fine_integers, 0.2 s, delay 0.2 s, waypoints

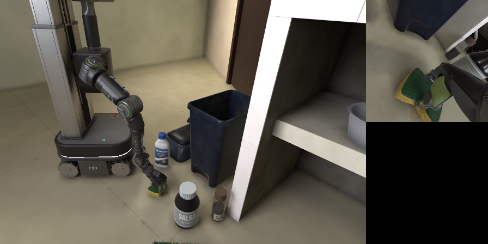R 386 -288 26, 0 0 -100, 94 -34 0, 45, tips 15 10 114, 25 74 114, 7 69 115, -11 72 112, -28 67 99. Camera 425 -1157 934, 7 87 -49, 100 -6 4
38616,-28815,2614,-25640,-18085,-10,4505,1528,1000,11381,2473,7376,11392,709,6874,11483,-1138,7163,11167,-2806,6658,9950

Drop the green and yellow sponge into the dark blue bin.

43562,-30119,2614,-25695,-18004,103,2966,1606,2413,11319,2470,7189,11392,678,6457,11351,-1138,6974,11139,-2786,6549,9945
